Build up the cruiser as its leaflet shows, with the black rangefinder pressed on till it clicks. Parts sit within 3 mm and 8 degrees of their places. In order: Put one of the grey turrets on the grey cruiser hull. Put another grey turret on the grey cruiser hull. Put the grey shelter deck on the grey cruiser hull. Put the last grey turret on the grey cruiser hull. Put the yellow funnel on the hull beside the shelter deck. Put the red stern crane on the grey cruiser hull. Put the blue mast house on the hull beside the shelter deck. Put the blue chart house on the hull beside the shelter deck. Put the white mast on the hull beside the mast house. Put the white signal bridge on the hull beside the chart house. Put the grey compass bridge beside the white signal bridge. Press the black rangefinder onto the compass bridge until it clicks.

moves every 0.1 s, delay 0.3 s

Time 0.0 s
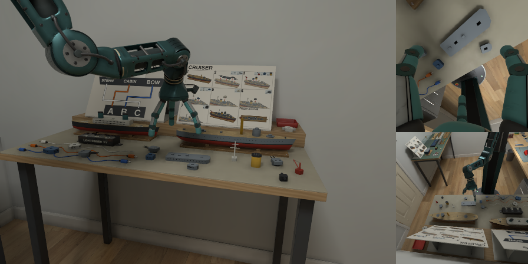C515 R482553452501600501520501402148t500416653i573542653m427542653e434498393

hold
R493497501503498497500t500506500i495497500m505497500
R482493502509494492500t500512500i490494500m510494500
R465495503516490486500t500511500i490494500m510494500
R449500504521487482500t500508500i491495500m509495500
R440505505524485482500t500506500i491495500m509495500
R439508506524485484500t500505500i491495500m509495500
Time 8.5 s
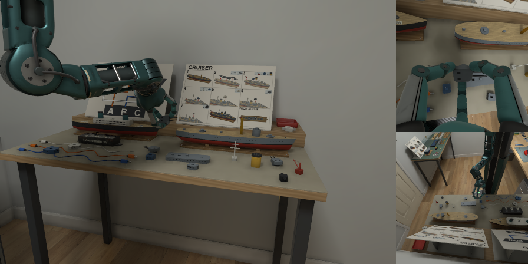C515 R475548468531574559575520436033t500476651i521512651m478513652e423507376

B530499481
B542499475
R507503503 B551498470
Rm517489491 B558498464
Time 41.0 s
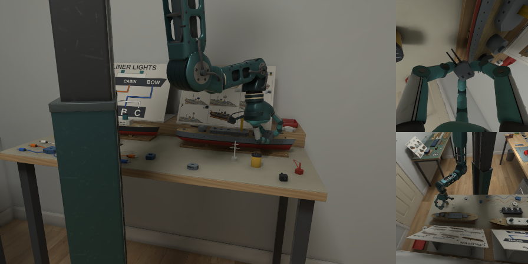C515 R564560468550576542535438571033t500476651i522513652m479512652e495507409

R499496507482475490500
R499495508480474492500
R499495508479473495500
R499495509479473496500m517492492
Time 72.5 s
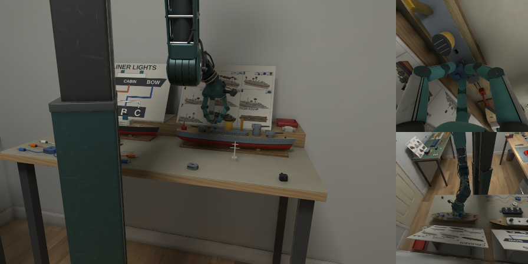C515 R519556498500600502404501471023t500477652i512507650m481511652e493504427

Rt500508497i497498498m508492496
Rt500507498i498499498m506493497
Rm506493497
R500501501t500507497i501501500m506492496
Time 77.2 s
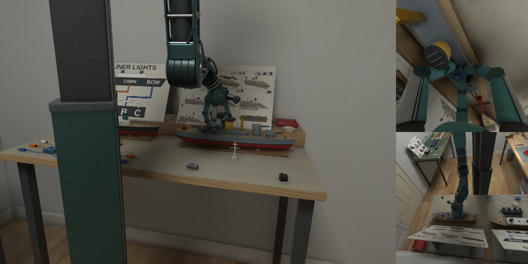C515 R519560495499600507405501467026t500476652i513507649m479512653e493506420

hold
R500499501500498501500t500498500
R501499502500495501500
R502497502500494500500i503502501
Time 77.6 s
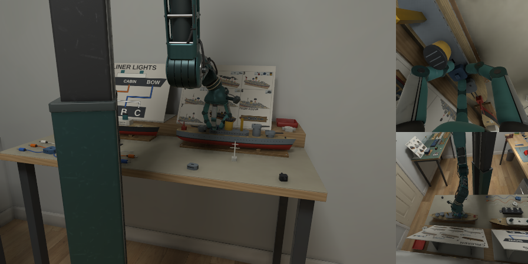C515 R519560495499600507405501467031t500474652i516509649m477513652e493506420

R502495502500494500500t500501500i505503502
R501493501500495500500i506503502
R500490500i505503502
R498484499502500499500t500500501
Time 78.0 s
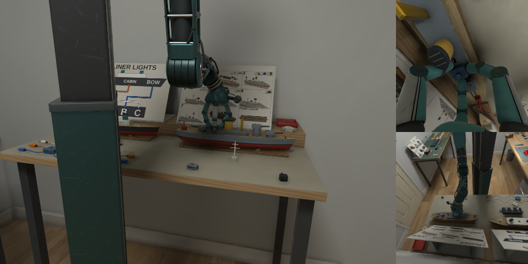C515 R519560496498600507408501461034t500472652i517510650m476514652e493506420

R497477500505501498500
R488476502511502497500t500499500
R475478504520504497500
R465483505526505497500
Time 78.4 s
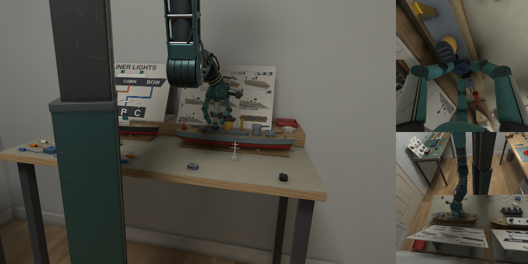C515 R519554496498600509409502458037t500473652i523513652m476514652e493506419

R463487505529505499500
R463491506528505502500
R465494507524504505500
R469497508517503506500
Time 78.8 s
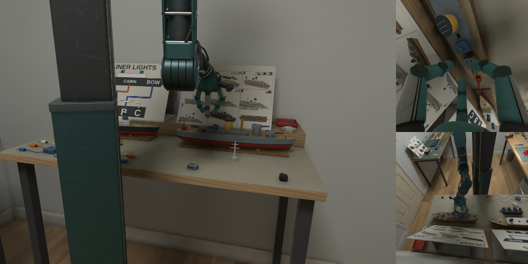C515 R508545499504592539407518467038t500472652i523513652m476514652e490507404

R475499507511502507500
R483500504505502505500
hold
R498500500500500501500
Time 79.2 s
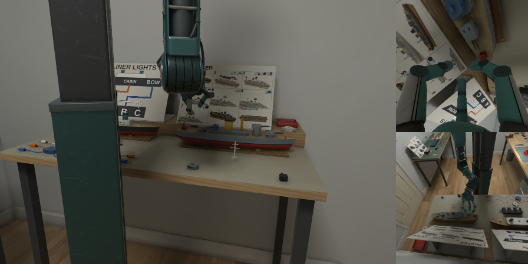C515 R494542503502576565404521479038t500472652i523513652m476514652e492507398

hold
hold
B498500500
B491500500
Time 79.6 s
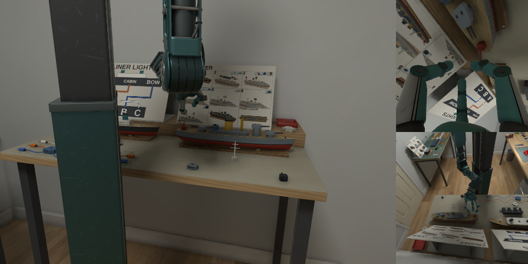C515 R490542503500574567404518481038t500472652i523513652m476514652e492507398

B481500500
R498499499 B470500500
B461500499
B453500499
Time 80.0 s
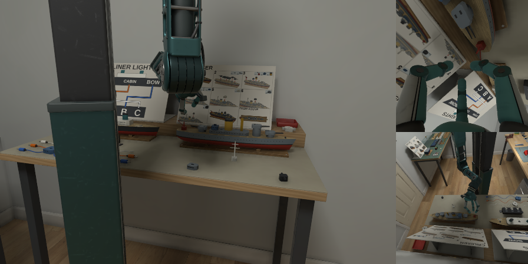C515 R489542503500574567403517481038t500472652i523513652m476514652e489507397

B446500499
B440500499
B436500499
B433500499
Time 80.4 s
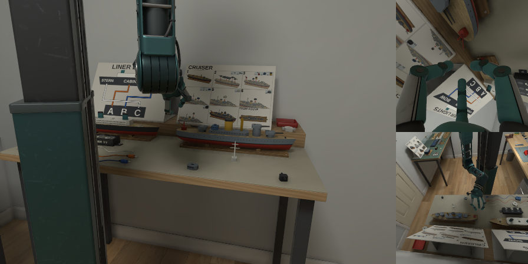C515 R471542497500574567404518481038t500472652i523513652m476514652e470507391

B432500499
B432500499
B433500499
B437500499
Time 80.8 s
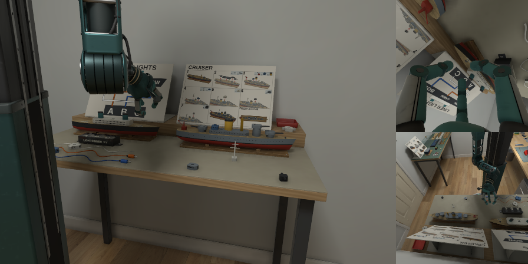C515 R445542489500574567403518481038t500472652i523513652m476514652e442507383

B442500499
B448500499
B456500499
B465500500
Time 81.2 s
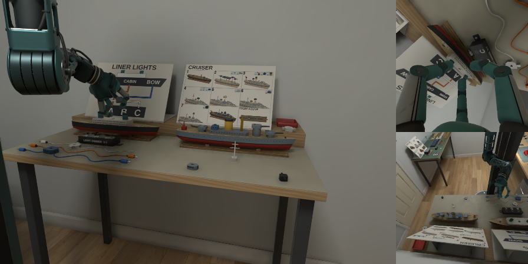C515 R417542481501574567403518481038t500472652i523513652m476514652e416507375

B473500500
B483500500
hold
hold
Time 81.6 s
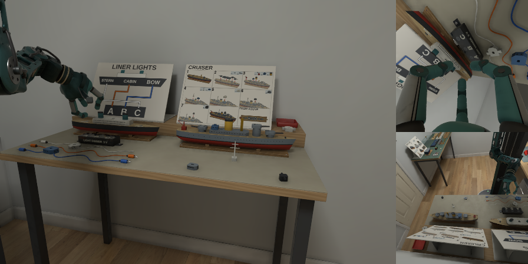C515 R400542476501574567403518481038t500472652i523513652m476514652e400507370

hold
hold
hold
hold
